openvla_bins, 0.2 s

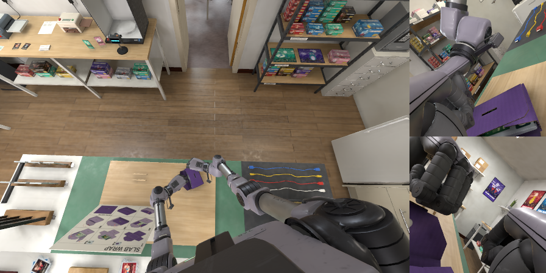R -117 209 957, -58 13 81, -78 -38 -50, 5, tips 14 21 108, 22 42 64, 5 40 64, -11 38 59, -27 36 54. L -127 302 919, 25 11 96, -71 69 11, 10, tips 15 -17 108, 22 -41 64, 5 -44 74, -11 -40 66, -27 -38 60. Base. Camera 1026, 0 -33 -94

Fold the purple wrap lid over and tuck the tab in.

128 128 128 128 128 128 21 128 128 128 128 128 128 128 128 128 128 128 128 128 128 128 141 119 120 142 144 122 26 128 128 128 128 128 128 128 128 128 128 128 128 128 128 128 128 128 128
